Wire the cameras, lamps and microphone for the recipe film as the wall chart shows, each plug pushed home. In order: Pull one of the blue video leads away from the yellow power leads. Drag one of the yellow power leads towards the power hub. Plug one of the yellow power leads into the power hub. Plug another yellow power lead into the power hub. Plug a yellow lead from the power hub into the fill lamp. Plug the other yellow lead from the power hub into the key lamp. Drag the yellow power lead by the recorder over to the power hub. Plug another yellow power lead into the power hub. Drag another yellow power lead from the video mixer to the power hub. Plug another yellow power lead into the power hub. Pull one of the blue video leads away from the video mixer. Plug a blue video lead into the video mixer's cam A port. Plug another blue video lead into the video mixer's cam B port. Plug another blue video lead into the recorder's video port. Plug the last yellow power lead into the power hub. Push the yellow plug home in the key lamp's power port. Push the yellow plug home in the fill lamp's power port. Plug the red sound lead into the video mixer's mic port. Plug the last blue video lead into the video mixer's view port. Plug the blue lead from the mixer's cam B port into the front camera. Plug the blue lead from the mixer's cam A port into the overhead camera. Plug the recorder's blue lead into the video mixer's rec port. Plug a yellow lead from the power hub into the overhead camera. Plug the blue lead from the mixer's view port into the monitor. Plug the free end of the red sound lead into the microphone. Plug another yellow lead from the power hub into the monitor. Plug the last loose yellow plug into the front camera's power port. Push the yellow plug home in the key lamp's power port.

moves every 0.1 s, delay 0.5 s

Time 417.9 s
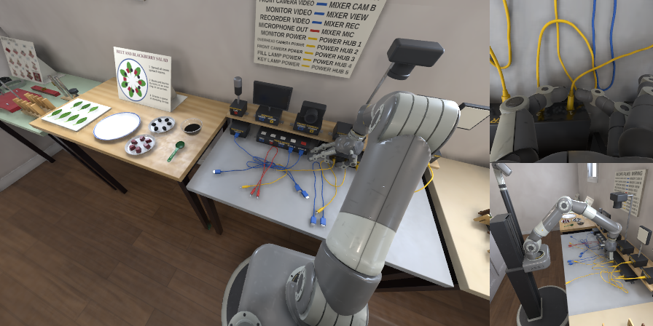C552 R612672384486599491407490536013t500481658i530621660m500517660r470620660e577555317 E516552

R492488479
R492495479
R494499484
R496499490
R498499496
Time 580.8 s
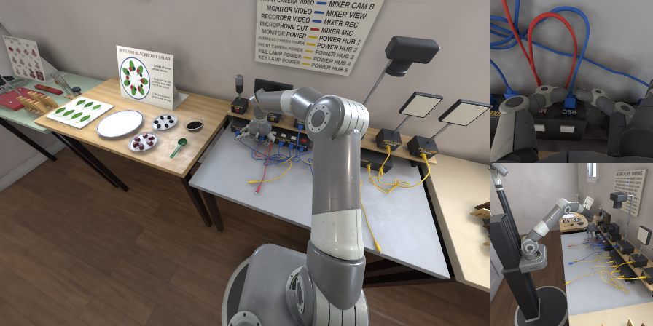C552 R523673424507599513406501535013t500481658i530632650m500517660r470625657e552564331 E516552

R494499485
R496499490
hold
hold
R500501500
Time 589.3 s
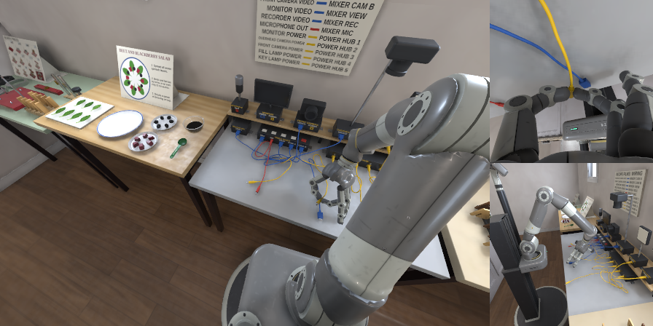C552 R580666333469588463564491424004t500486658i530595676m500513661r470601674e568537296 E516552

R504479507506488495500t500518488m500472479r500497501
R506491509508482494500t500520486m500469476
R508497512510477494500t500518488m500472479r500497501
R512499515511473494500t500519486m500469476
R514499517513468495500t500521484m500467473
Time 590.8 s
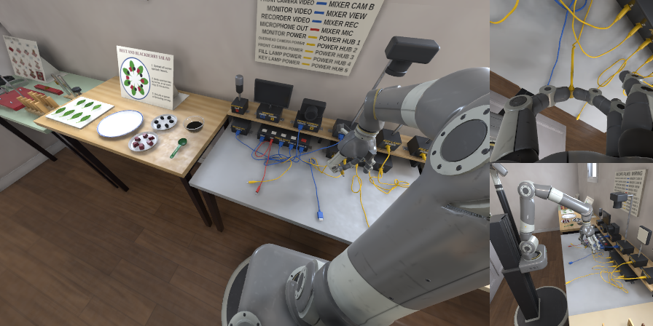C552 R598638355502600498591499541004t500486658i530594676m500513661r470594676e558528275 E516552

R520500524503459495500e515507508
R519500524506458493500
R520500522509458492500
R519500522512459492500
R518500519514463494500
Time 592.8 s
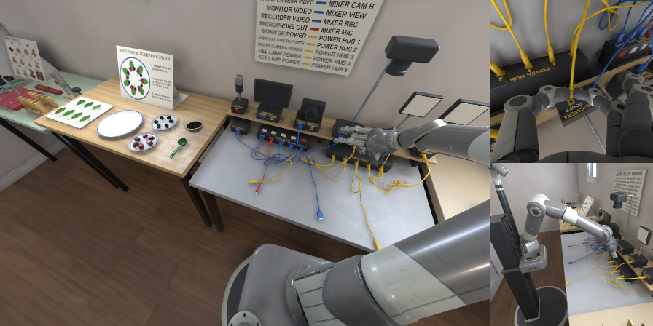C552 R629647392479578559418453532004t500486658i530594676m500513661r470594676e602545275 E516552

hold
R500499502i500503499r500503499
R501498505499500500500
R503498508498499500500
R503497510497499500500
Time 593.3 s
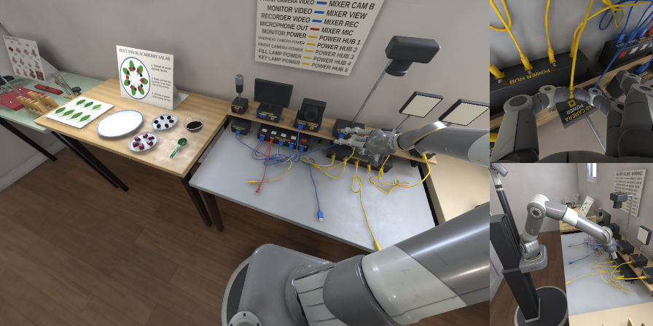C552 R629648392478577560418452532004t500486658i530591677m500513661r470591678e604546274 E516552

R503497510
R503498509498500500500
R503500507
R501501506
R501501504
R501500504
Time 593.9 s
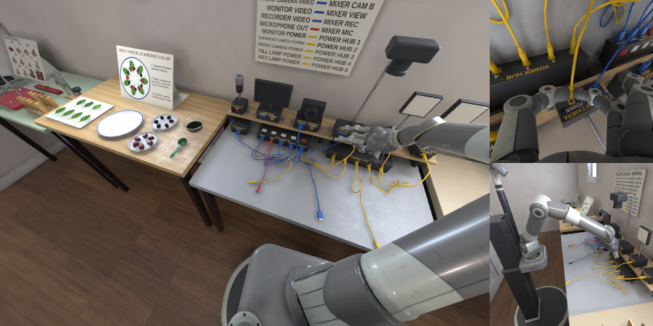C552 R630647395478579558418453532004t500486658i530594676m500513661r470594677e604547278 E516552

R501500504
R501500504
R501500505t500513492i500501500m500479486r500500499
R501500506t500515490m500476483
R502500507t500517489m500473481
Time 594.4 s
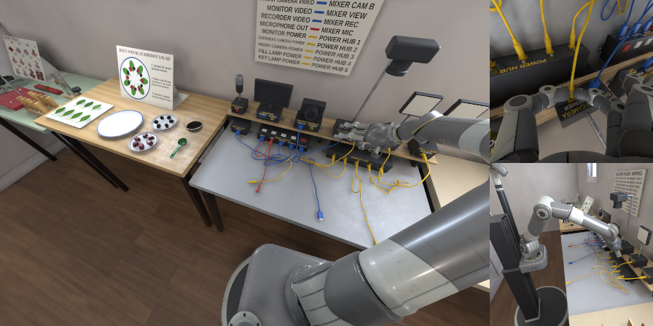C552 R631647399478580556418454533004t500486658i530594676m500513661r470594677e604549282 E516552

R502500507501500500500t500519487m500471478r500501500
R502499506t500521485m500468475
Rt500522484m500467474
hold
hold
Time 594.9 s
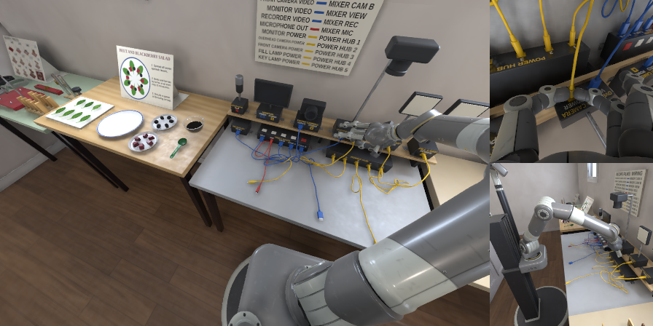C552 R632647401478580556418454533004t500486658i530595676m500513661r470593676e605550283 E516552

hold
hold
hold
hold
hold
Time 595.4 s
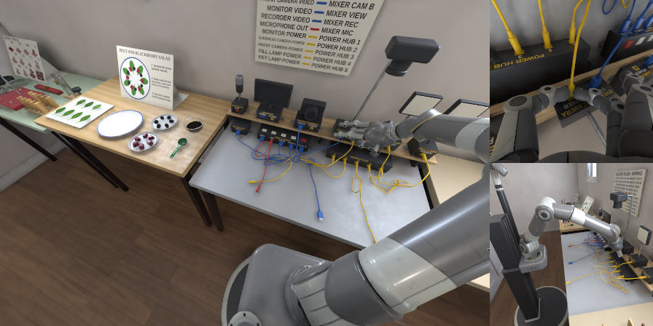C552 R632647402477579556418453533004t500486659i530595676m500512661r470595676e605551284 E516552

hold
hold
hold
hold
hold
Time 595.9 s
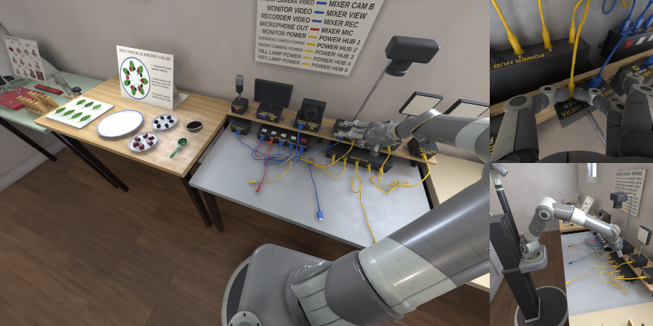C552 R632647402477579556418453533003t500486659i530595676m500512661r470595676e605551284 E516552

R500500501
R500500500t500517488m500475482
Rt500506496m500490495
Rt500499500m500501500
Rt500498500m500502500
Rt500496500m500504500
Rt500495500m500505500
Ri500514492r500515492
Rt500498499i500517491r500520489
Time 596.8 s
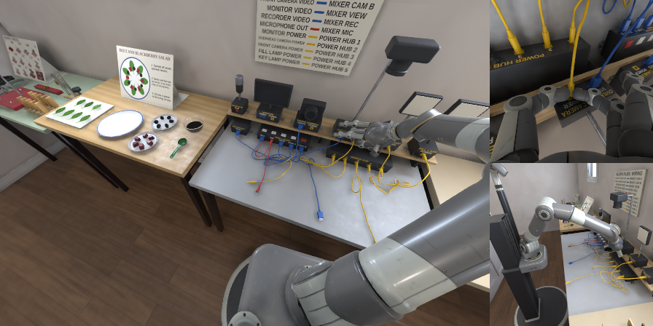C552 R632647402478579557418453533003t500485659i530595676m500512661r470595676e605550284 E516552

R500500499t500500499i500517490r500524485
R497501496i500516489r500516489
R494503492i500512490m500500499r500511491
R494504490i500511491
R494504490r500503497
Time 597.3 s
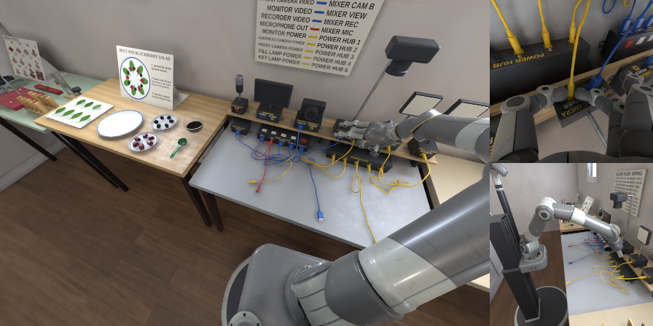C552 R632647402478579557418453533012t500481659i530597676m500516661r470597676e605550284 E516552

R496502494r500505496
hold
Rr500504496
Rr500501499
hold
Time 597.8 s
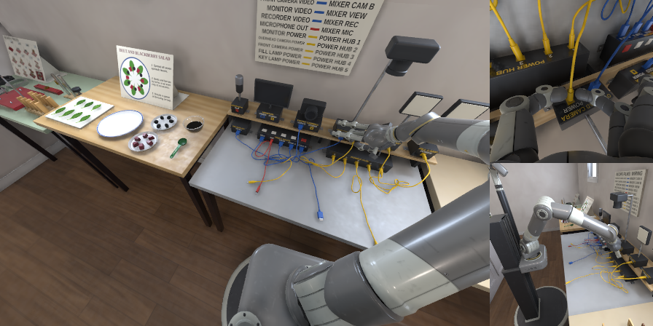C552 R630648399478579557418453533013t500481658i530621660m500517660r470621660e605549281 E516552

R500501500
R499502501t500504500m500496500
R499502501t500505500m500495500
Rt500505500
Rt500504500m500495500
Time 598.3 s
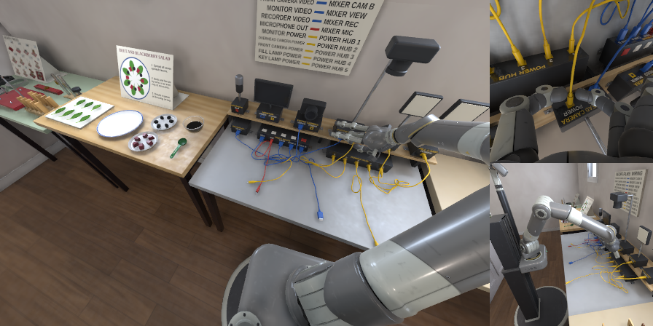C552 R629649397478579557418453533013t500481658i530624657m500517660r470625657e604548280 E516552

Rt500504500m500495500
Rt500500499m500499500
Rt500508495i500497503m500487492r500496503
Rt500516489i500493506m500475482r500493506
Rt500522485m500468475r500493506
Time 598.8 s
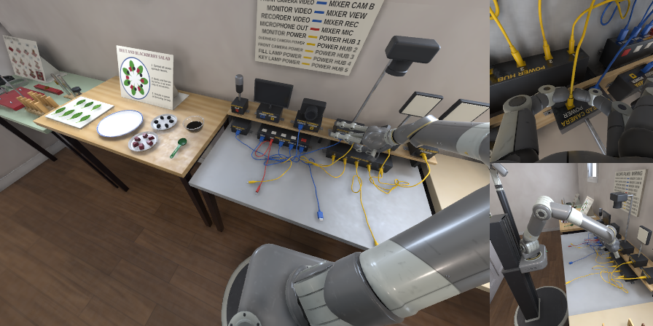C552 R629650397478579557418453533004t500485658i530624657m500513660r470625657e605549281 E516552

Rt500520486i500492506r500492506
Ri500492506r500492506
Ri500492506m500469477r500492506
Ri500492505r500492505
Rt500518488i500492505m500471479r500492505
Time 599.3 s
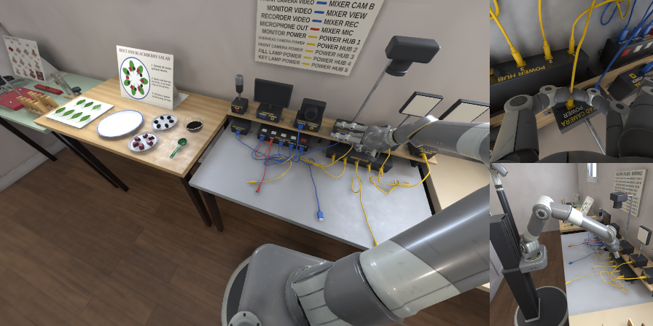C552 R629650397478579557418453533000t500487657i530620661m500510659r470620660e605549281 E516552

Rt500515490i500492505m500475483r500492505
R501499502t500512492i500492505m500480487r500492505
R502498504t500509495i500492505m500484491r500492505
R503497505t500511494i500494503m500481489r500493504
R504496507t500514492i500498501m500478486r500497501
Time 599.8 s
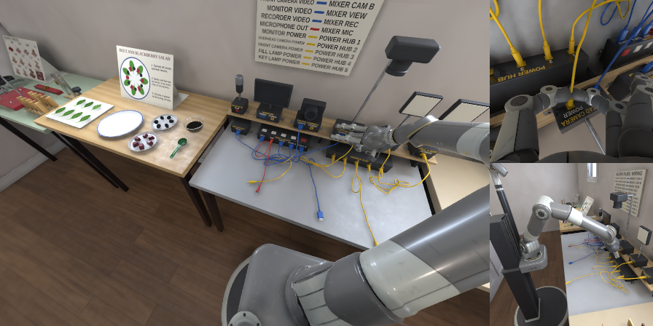C552 R629650397478579557418453533000t500488657i530609669m500509659r470609669e605549281 E516552

R504497508t500516490m500475483
R504498510t500518488i500500499m500473480
R504500509t500520487m500470478r500498500
R504498510t500520486i500499500m500469476r500497501
R503498512i500497501
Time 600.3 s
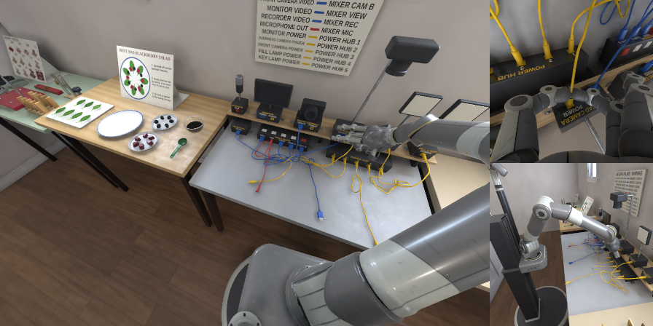C552 R629649398477579556418453533000t500487657i530598676m500510659r470598676e605549281 E516552

R504498514m500469477
R504498514
hold
hold
R503498512
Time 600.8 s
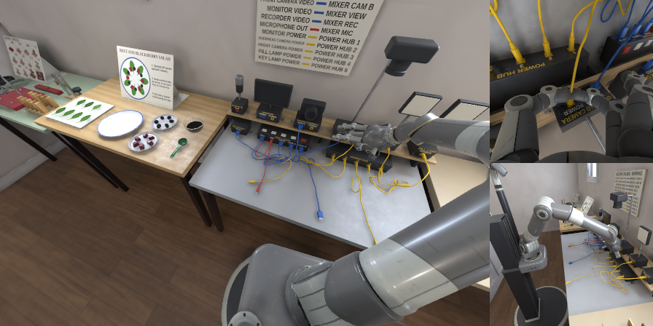C552 R630649399477580556418453533000t500488657i530597675m500509659r470595676e605550283 E516552

R503498510
R502498506
R500499502
R500500500
R499500499
R499500499
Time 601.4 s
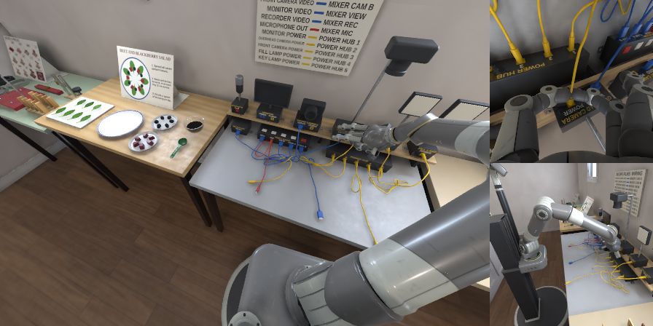C552 R630649400477579556418453533000t500488656i530595676m500509659r470595676e605550283 E516552

Rt500519488m500471479
Rt500516490i500496502m500475483r500496502
Rt500513493i500492503m500480488r500492503
Rt500509495i500494502m500484491r500494502
Rt500510494i500499500m500483490r500498501
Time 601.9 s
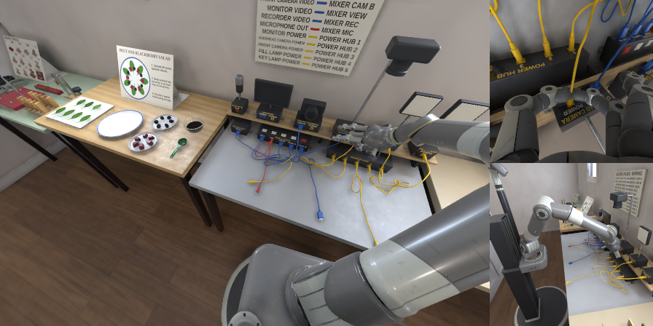C552 R630649398478579557418453533000t500488657i530595676m500509659r470595676e605549281 E516552

R501500501t500514491i500504499m500478485r500501499
R502500504t500516490i500505498m500475483r500502499
R502500506r500502499
R502500509t500518488i500502499m500473480
R503500510t500520486m500470477r500502500
R503499510m500469476
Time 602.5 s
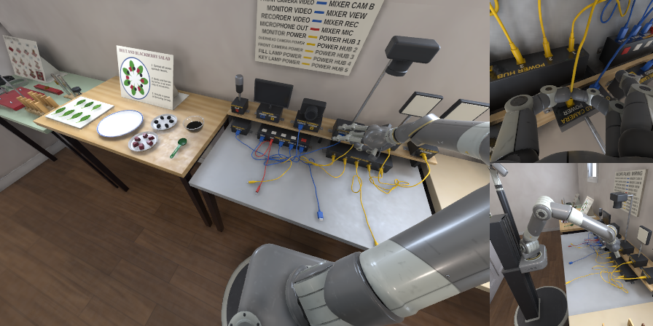C552 R630649398477579557418453532000t500487658i530588678m500509660r470591678e605549281 E516552

R503499509
R502499506
R501500503
R501500501
R500500501t500518488i500504499m500472479r500503498
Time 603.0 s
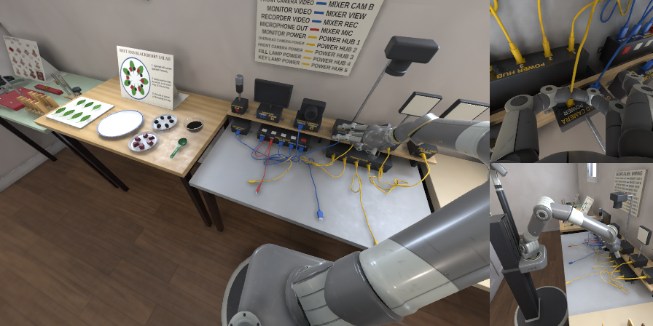C552 R630649399477579556418453533000t500488657i530594676m500509659r470594676e605550283 E516552

Rt500508494i500514493m500485490r500514492
Rt500497500i500521488m500502499r500520489
Rt500492501i500522485m500508501r500522487
Rt500492501i500516489m500510501r500517488
Rt500493501i500512490m500509502r500508493
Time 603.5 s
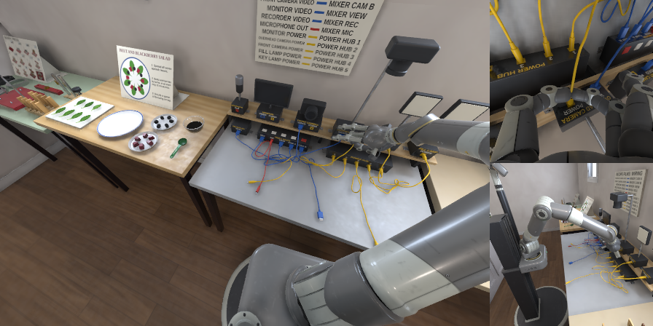C552 R630649398478579557418453533000t500488657i530594676m500509659r470595677e605549281 E516552

Rt500497501m500504501r500505496
Rm500500501r500504496
R500498498t500501500m500498500
R499496495
R496493490
